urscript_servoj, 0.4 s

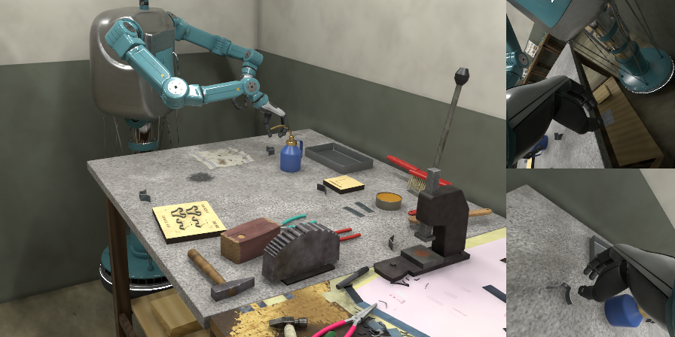R joints 51 18 -45 69 33 -60 15, 617 -138 87, 2 0 -100, 95 31 2, 24, tips 15 27 125, 24 67 125, 7 66 125. L joints 61 46 -70 98 97 -74 -89, 415 169 112, 24 -4 -97, 61 79 11, 24, tips 16 -27 124, 23 -66 125, 7 -66 125. Torso joints 410. Base. Camera 943 -2183 717, -18 92 -35, 98 20 2
servoj([0.8870, 0.3137, -0.7797, 1.2101, 0.5710, -1.0542, 0.2609]) # right
rq_move(192) # right
set_thumb([0.015, 0.027, 0.125]) # right
set_index([0.024, 0.067, 0.125]) # right
set_middle([0.007, 0.066, 0.125]) # right
servoj([1.0562, 0.8057, -1.2184, 1.7129, 1.6906, -1.2871, -1.5529]) # left
rq_move(190) # left
set_thumb([0.016, -0.027, 0.124]) # left
set_index([0.023, -0.066, 0.125]) # left
set_middle([0.007, -0.066, 0.125]) # left
set_torso([0.410])
set_base([0.000, 0.000, 0.0000])

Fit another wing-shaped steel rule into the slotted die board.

servoj([0.9011, 0.2761, -0.7852, 1.1104, 0.5809, -1.0098, 0.2260]) # right
rq_move(193) # right
set_index([0.024, 0.066, 0.125]) # right
set_middle([0.007, 0.065, 0.125]) # right
servoj([1.0556, 0.8059, -1.2178, 1.7126, 1.6917, -1.2867, -1.5539]) # left
rq_move(191) # left
set_thumb([0.016, -0.026, 0.125]) # left
set_base([0.000, 0.000, -0.0001])
